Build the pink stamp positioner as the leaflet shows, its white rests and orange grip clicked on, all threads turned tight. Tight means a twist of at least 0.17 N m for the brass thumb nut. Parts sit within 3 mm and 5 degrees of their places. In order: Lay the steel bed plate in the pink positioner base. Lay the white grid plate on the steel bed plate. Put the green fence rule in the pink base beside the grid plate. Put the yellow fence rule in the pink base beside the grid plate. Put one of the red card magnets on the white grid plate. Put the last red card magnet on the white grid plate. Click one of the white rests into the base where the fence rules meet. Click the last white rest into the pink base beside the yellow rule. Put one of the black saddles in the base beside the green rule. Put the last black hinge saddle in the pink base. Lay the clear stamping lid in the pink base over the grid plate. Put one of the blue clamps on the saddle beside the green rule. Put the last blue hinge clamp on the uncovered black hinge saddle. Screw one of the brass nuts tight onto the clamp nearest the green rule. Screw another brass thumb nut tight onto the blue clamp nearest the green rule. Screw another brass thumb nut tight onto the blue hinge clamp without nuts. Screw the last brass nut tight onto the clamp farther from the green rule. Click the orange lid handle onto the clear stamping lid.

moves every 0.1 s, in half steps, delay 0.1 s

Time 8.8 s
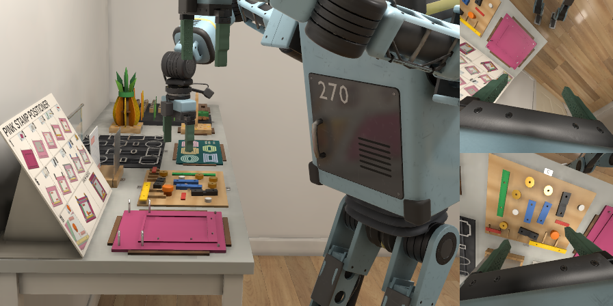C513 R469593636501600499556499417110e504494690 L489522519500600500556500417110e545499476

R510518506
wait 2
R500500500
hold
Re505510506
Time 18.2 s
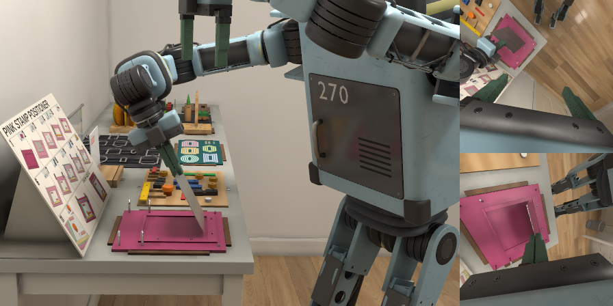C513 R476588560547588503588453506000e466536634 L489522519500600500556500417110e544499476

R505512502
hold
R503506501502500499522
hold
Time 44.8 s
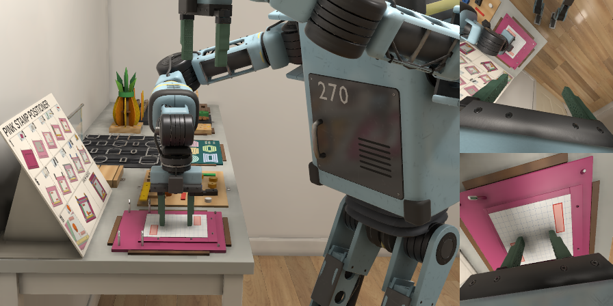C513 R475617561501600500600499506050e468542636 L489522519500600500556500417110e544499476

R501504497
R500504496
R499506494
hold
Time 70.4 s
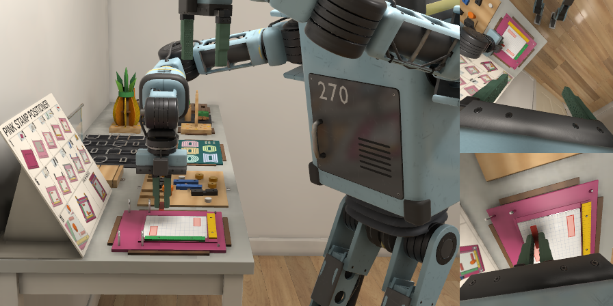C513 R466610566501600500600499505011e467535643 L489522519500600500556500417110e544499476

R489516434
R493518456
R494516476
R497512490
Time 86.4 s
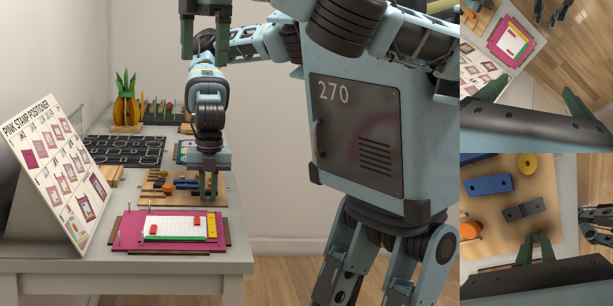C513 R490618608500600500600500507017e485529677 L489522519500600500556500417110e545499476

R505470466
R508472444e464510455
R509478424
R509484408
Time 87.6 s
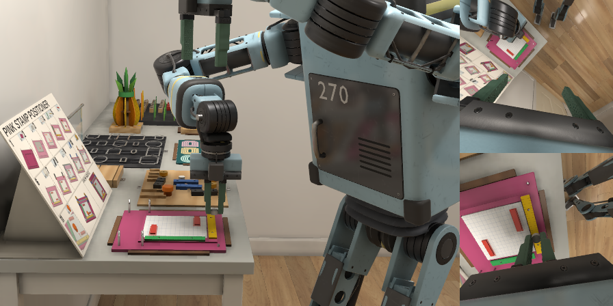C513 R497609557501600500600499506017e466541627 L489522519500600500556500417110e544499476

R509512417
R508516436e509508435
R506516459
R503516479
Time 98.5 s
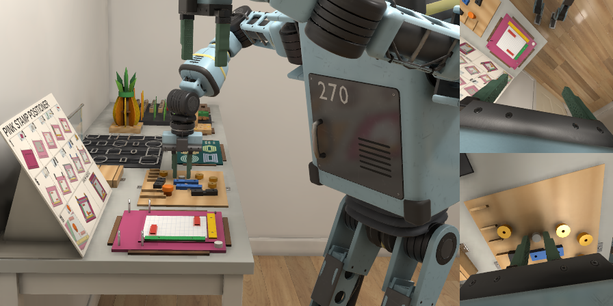C513 R469618654500600500600500506028e509512696 L489522519500600500556500417110e544499476

R500502500
hold
R500500500500500500472
hold
hold
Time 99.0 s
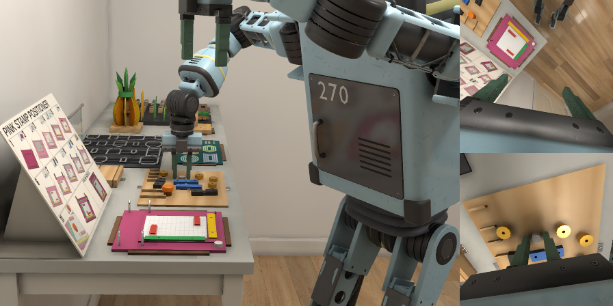C513 R469619654500600499600500507021e509513695 L490522519500600500556500417110e544499476

hold
R500498500
R500492500
R501484497
R504476489
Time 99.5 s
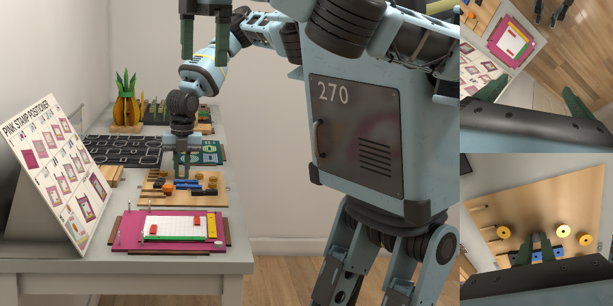C513 R469618654500600499600500507017e509512696 L489522519500600500556500417110e544499476

R510472475
R519470457
R526474435
R533482418
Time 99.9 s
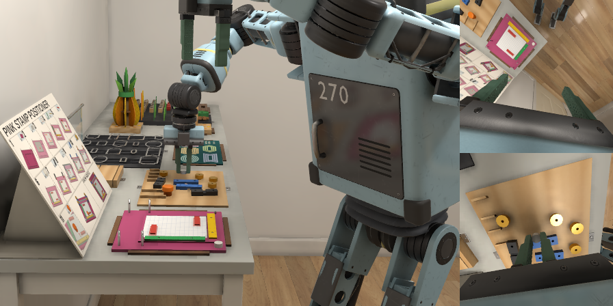C513 R471612648500600499600500507017e511511696 L490522519500600500556500417110e544499476

R536488408
R537494405
R538496402
R538498402
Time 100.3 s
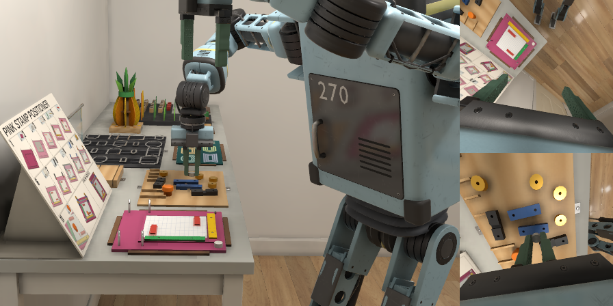C513 R478609629500600500600500507017e502515692 L490522519500600500556500417110e544499476

R536500403
R538500402e427542432
R537502405
R535504406
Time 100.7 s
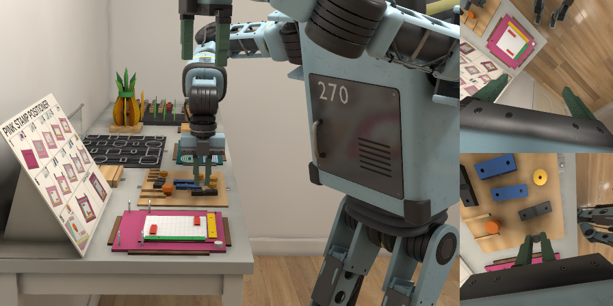C513 R487609608501600500600499507017e487525680 L490522519500600500556500417110e544499476

R535510415
R529514429
R521518449
R511518470
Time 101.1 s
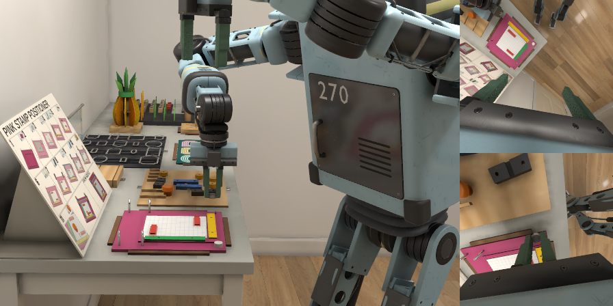C513 R494611590501600500600499507017e475534661 L489522519500600500556500417110e544499476

R505514484
R502510495
hold
R501502502
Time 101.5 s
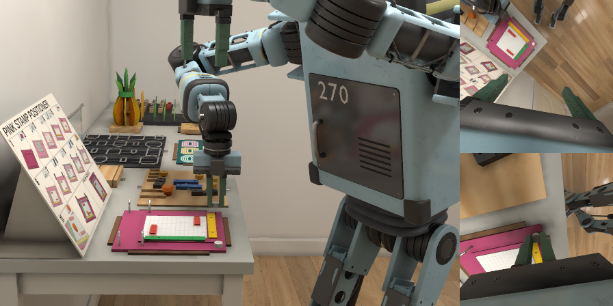C513 R496614585501600499600499506017e473537656 L489522519500600500556500417110e544499476

hold
R500500500
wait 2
R500504500
R500508500
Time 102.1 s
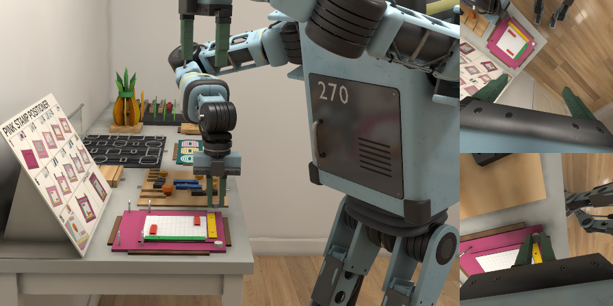C513 R496614585501600499600499506017e473537656 L489522519500600500556500417110e544499476

R500512500
R499514498501500502500
R499514498
R498512501
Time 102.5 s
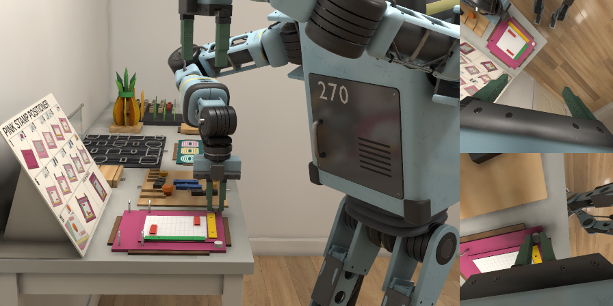C513 R496617585500600500600500506017e473539655 L490522519500600500556500417110e544499476

R500508500
R500506500
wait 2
R500508500
R500512500
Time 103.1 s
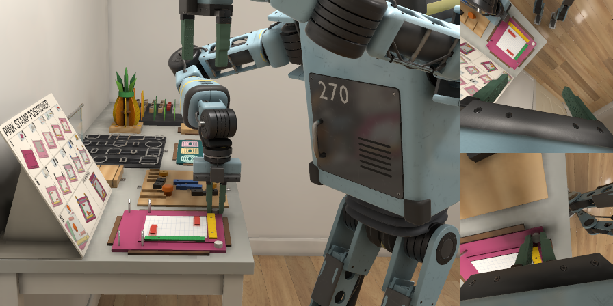C513 R496618585500600500600500506017e473539655 L490522519500600500556500417110e544499476

R500518500
R500524500
R498526501e498504492
R498528501
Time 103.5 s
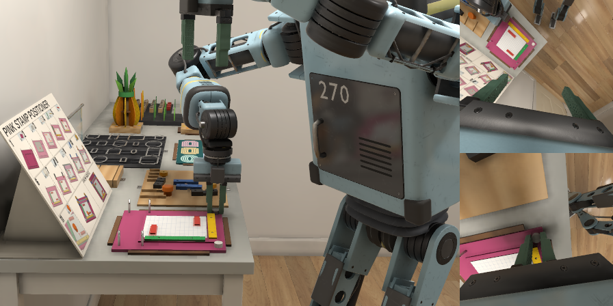C513 R496618585500600500600500507017e473540655 L490522519499600500556500417110e544499476

hold
hold
hold
R498518501
R498514501
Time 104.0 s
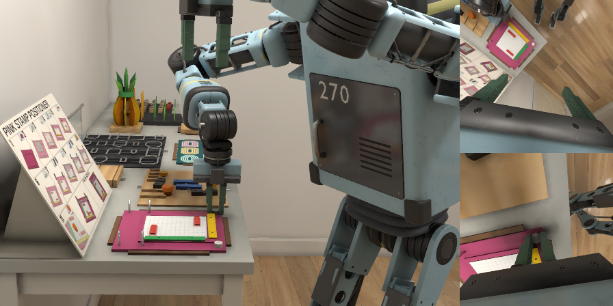C513 R496619585500600500600500507017e473539654 L490522519500600500556500417110e544499476

R498508501
R498500501
R498498501
R498494501
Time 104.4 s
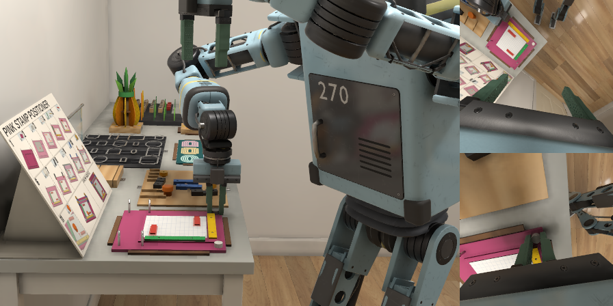C513 R496619585500600500600500507017e473539655 L489522519500600500556500417110e544499476

hold
hold
hold
R502496499500500500510
R502498499500500500508
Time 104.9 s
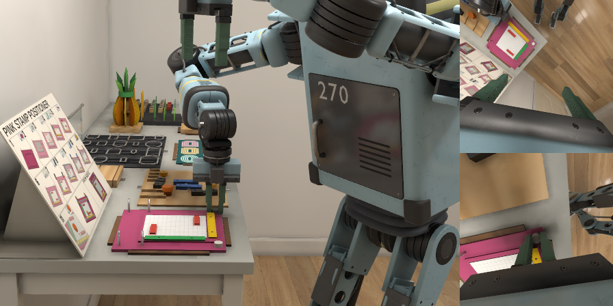C513 R496618585500600500600500506017e473539655 L490522519499600500556500417110e544499476

hold
hold
R500500500
R500496500
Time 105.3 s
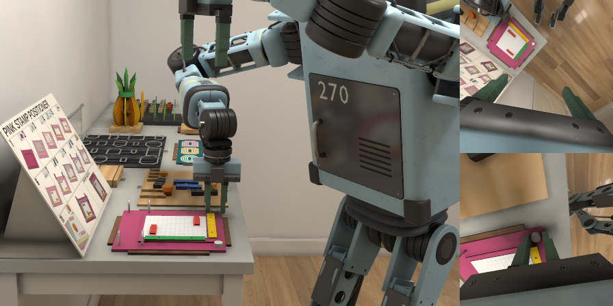C513 R496618585500600500600500506025e473539655 L490522519499600500556500417110e544499476

R498490501
R497482508
R497474517
R493472535500498500500
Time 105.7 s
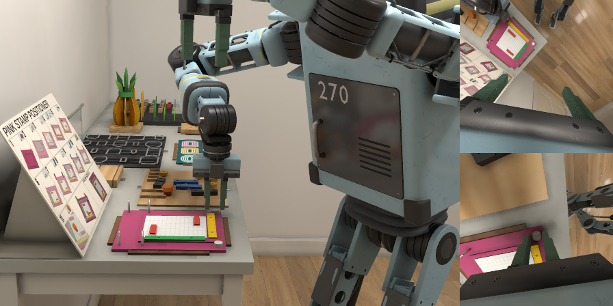C513 R495615586500600500600500506025e473537656 L489522519500600500556500417110e544499476

R489474553500496500540
R483482573499494498540
R479490587501492497540
R478496594502492499540
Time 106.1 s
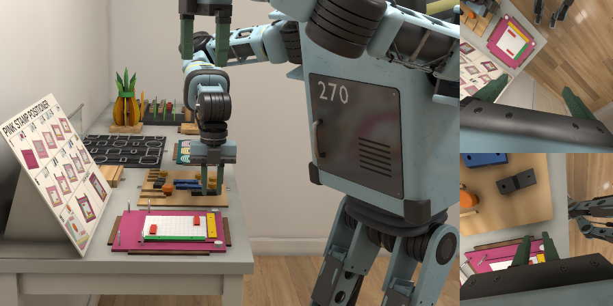C513 R492610599500600500599500510025e479531669 L489522519500600500556500417110e544499476

R479500591500494500540
R483506581500496500540
R485510564501496502540
R490512541501498502535
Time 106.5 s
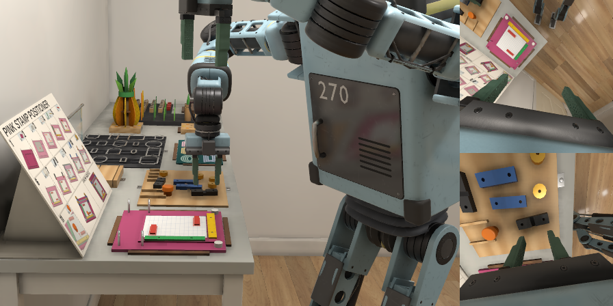C513 R488610617500600500599500514052e493521685 L490522519499600500556500417110e544499476

R493512522500498500500
R497508508
R499504503
R500502500
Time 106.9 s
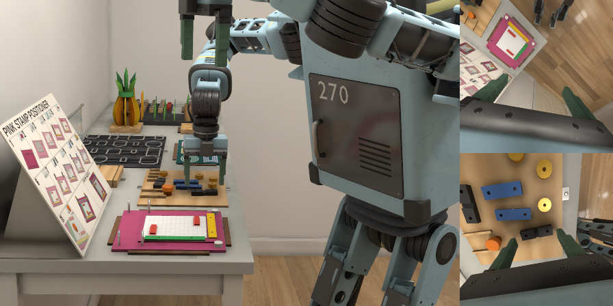C513 R487612622500600500599500516080e497519688 L489522519500600500556500417110e544499476

hold
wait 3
R500504500
R500508500
R501514502
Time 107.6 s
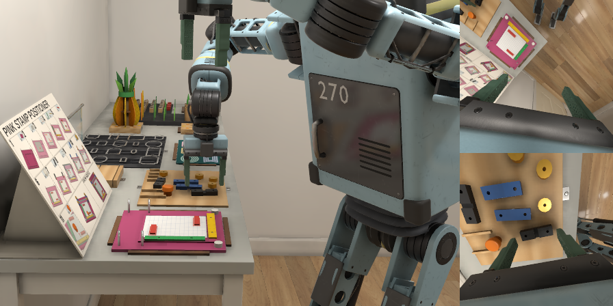C513 R487613622500600500599500516080e497519688 L490522519500600500556500417110e544499476

R501518502
R500518500
R500518500500502500500
R500514500
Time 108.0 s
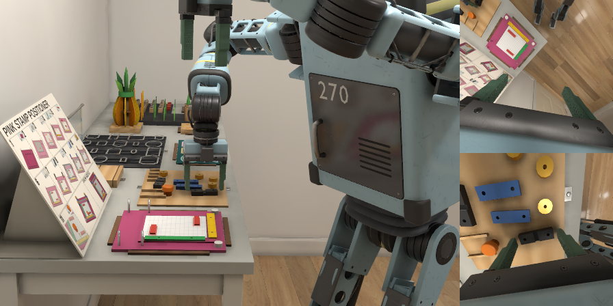C513 R487616622500600500599500516080e495521687 L490522519500600500556500417110e544499476

hold
R500502500
R500502500500500500495
hold
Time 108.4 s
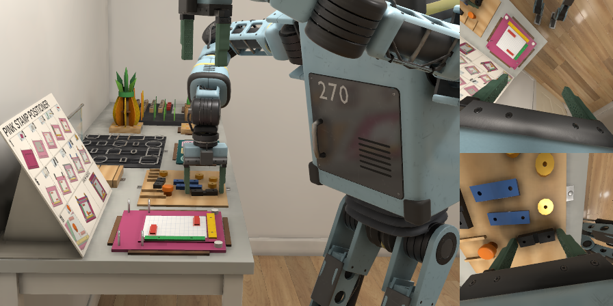C513 R487618622500600500599500515080e495521686 L490522519500600500556500417110e544499476

R500500500500500500495
hold
R500500500500500500495
hold
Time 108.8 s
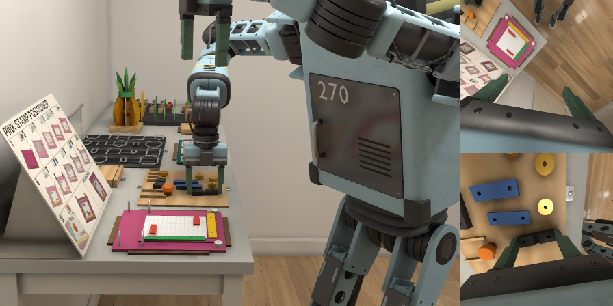C513 R487618622500600500599500515070e495521686 L489522519500600500556500417110e544499476

R500498500
R500494500
R499488498
R496480493
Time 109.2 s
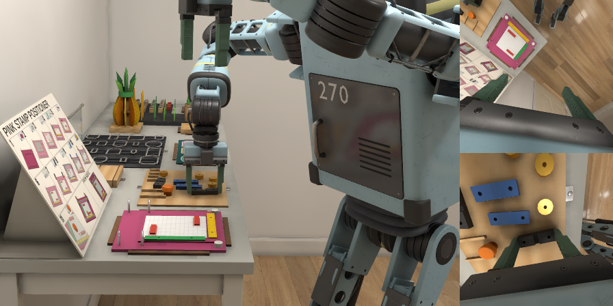C513 R487618622500600500599500515070e495521687 L489522519500600500556500417110e544499476

R495474485
R488470468
R480468447500502500500
R474472426
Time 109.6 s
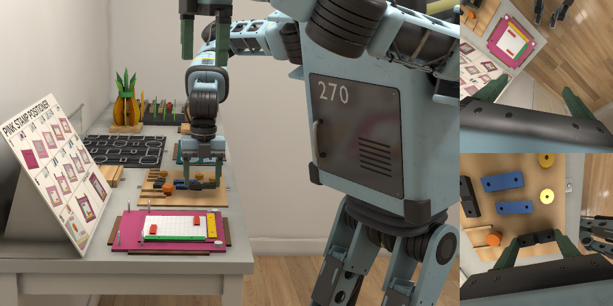C513 R485612617500600500599500515070e494521686 L490522519500600500556500417110e544499476

R467480413500502500500e437522438
R464484406500504500500e432522424
R464486406
R465488405500502500500
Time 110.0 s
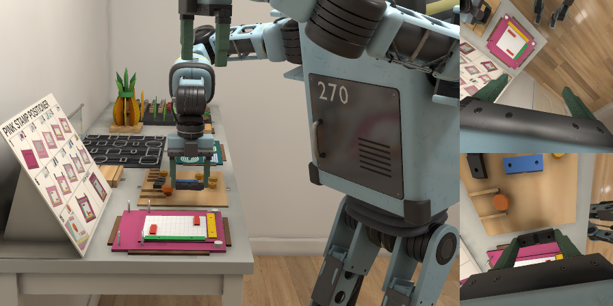C513 R478607598501600500599499512070e481526673 L489522519500600500556500417110e544499476

R463488405
R463492405500504500500
R465492404
R465492404498502501500
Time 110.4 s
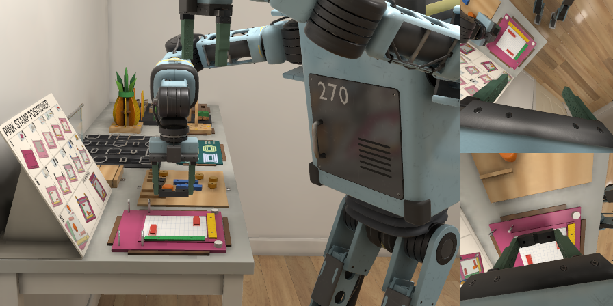C513 R470605577501600500599499510070e470530654 L490522519500600500556500417110e544499476

R463492405499504503500e476504409
R463494405e482502406
R465496404e486504406
R465500405500502500500e491508408
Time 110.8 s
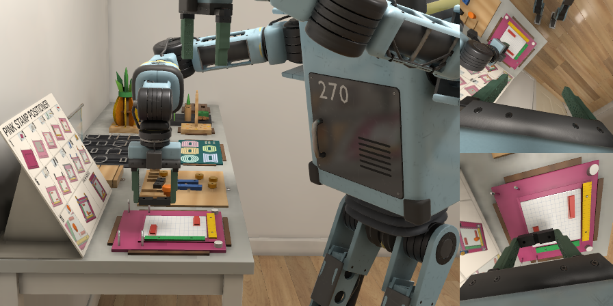C513 R462603556501600500600499508070e465532634 L490522519499600500556500417110e545499476

R465500408498504501500e498506411
R469504421
R478510439
R487514462
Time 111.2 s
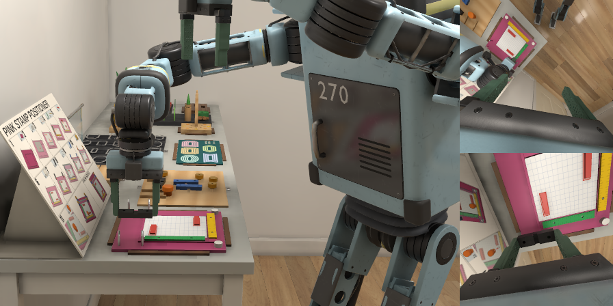C513 R456604537501600500600499507070e464533614 L490522519499600500556500417110e544499476

R492514479
R495512491
R499508498
hold
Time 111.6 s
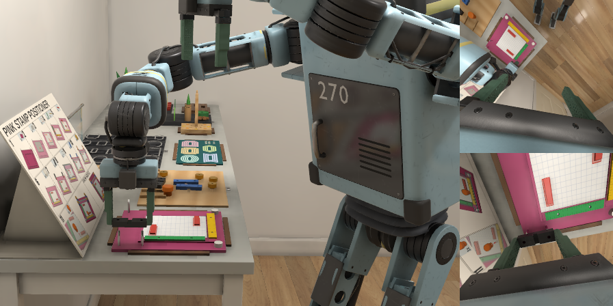C513 R454607533501600500600499507070e465535608 L489522519500600500556500417110e544499476

hold
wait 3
R500502500
R500506500
R502510499
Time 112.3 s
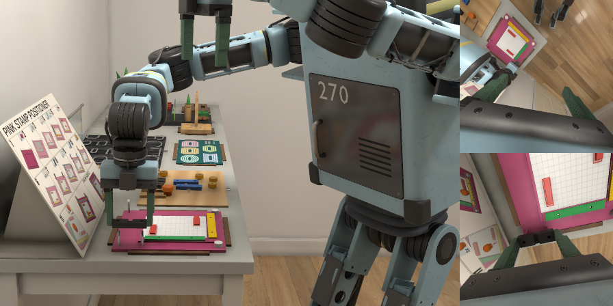C513 R454607533501600500600499507070e465536608 L490522519500600500556500417110e544499476

R502514499
R500518500502502499500
R500522500
R500526500
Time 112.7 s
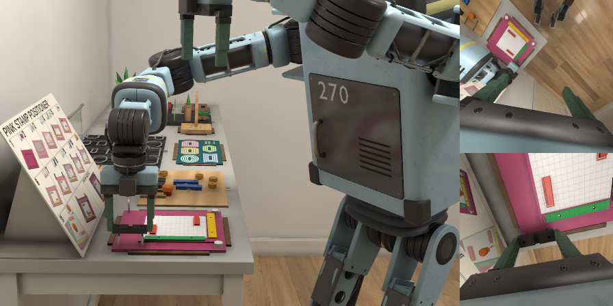C513 R454611533501600500600499506070e466537607 L490522519500600500556500417110e544499476

R500528500
R500524500
R501520502
R500514500
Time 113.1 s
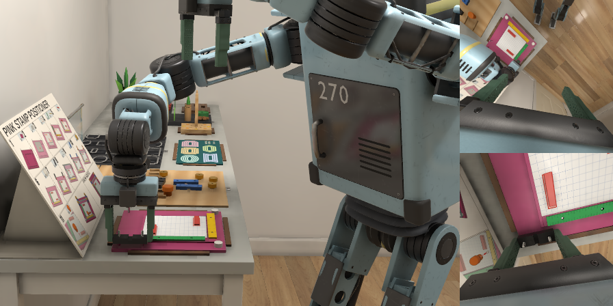C513 R455616533501600500600499506070e467540606 L490522519500600500556500417110e544499476

R500508500
hold
hold
hold
R500500500500500500510
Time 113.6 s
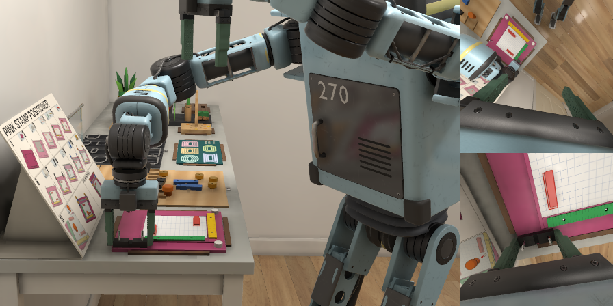C513 R455618533501600500600499506070e467541606 L490522519500600500556500417110e544499476

R500500500500500500508
hold
hold
R500496500
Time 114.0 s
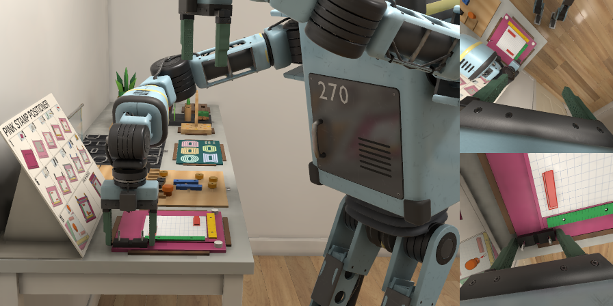C513 R455618533501600500600499506078e467541606 L490522519500600500556500417110e544499476

R500492500
R499482503
R499470507
R499460521e489474528
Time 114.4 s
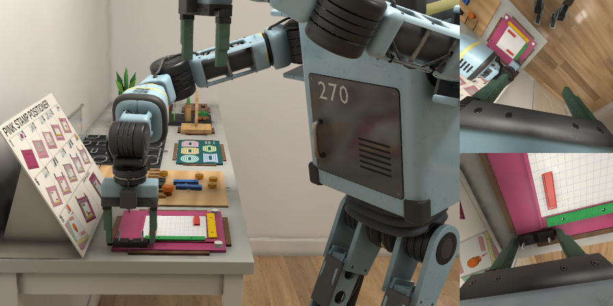C513 R455616533501600500600499506078e467540606 L489522519500600500556500417110e544499476

R500456540500502500500e486470547
R499456561e487472567
R500464580499504498500e492476585
R501470594499504498495
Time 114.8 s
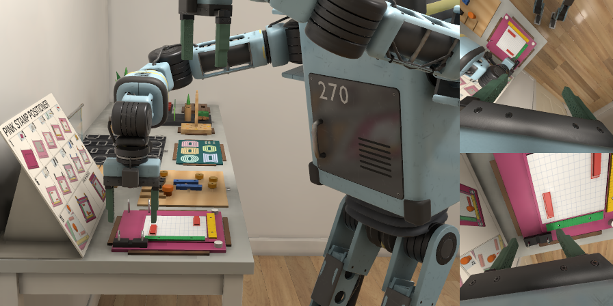C513 R454607541501600500600499505078e464535616 L490522519500600500556500417110e544499476

R502478602500504500500
R503486604502504499495
R502490605502504499500
R501494603500504500495
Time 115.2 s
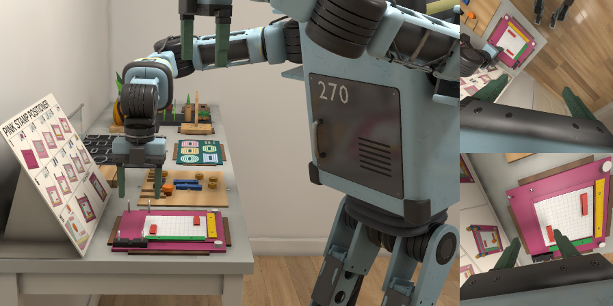C513 R455601563501600500600499502068e465531638 L490522519500600500556500417110e544499476

R502496605500504500500
R502498605502504499495
R502500605
R502504605499504498495
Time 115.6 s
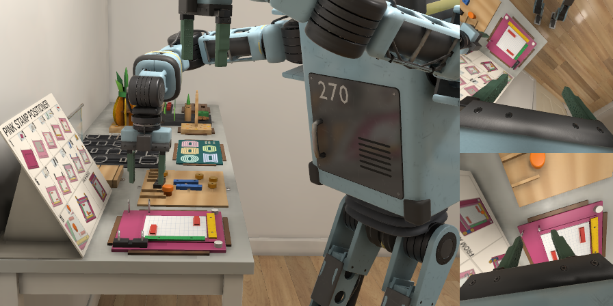C513 R455600586500600500600500499058e472527659 L490522519500600500556500417110e545499476

R502506605500504500500
R502508605500504500495
R502512605500504500500
R502518605502504499495
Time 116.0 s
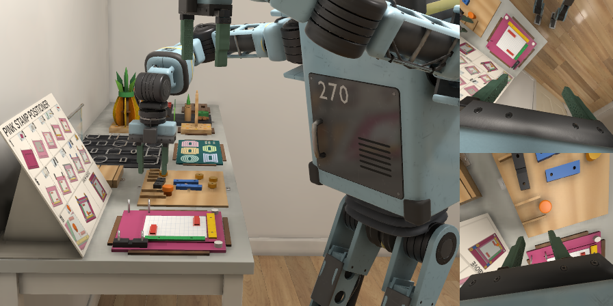C513 R455601609500600499600500496048e484523677 L490522519500600500556500417110e545499476

R501524598
R501530589500502500495
R499534572
R499532550500502500495
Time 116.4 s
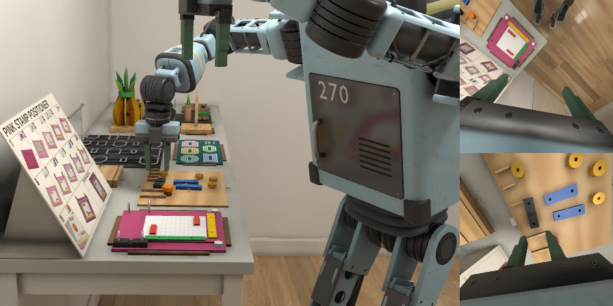C513 R455607631500600500600499494038e496518687 L490522519500600500556500417110e545499476

R499528530
R500518513
R500510504
hold
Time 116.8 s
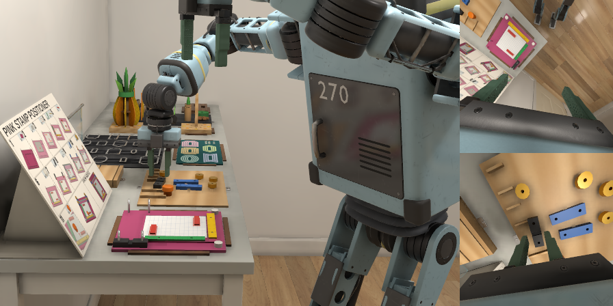C513 R455612638501600500600499493033e498518689 L489522519500600500556500417110e544499476

hold
hold
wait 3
R499506498
R499512498
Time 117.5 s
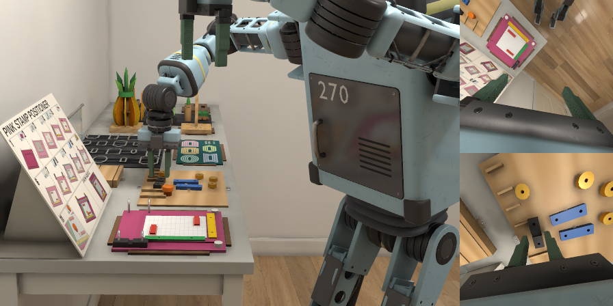C513 R455613638500600500600500493033e497518689 L490522519500600500556500417110e544499476

R502518499
R503522501501498502500
R500518500
R498510501500500500495
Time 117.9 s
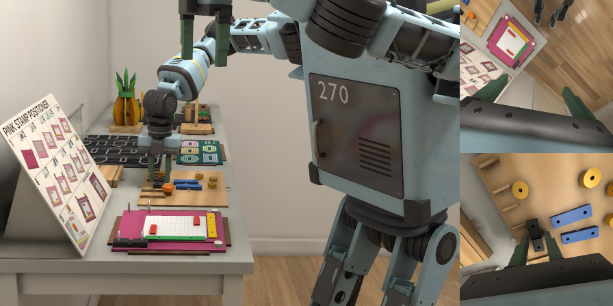C513 R455617638500600500600500494033e496519688 L489522519500600500556500417110e544499476

R500504500
R500502500
R500500500500500500495
R500500500
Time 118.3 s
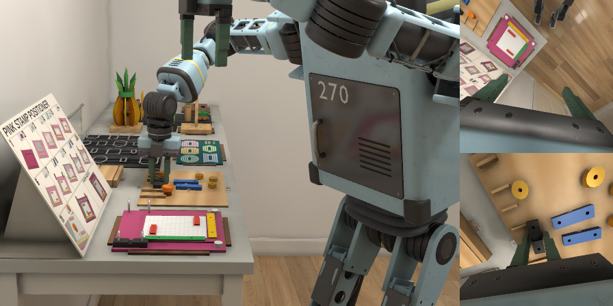C513 R455618638500600500600500493023e495519687 L490522519500600500556500417110e544499476

R500500500500500500495
hold
R500500500500500500495
hold
R500496500
R499488498
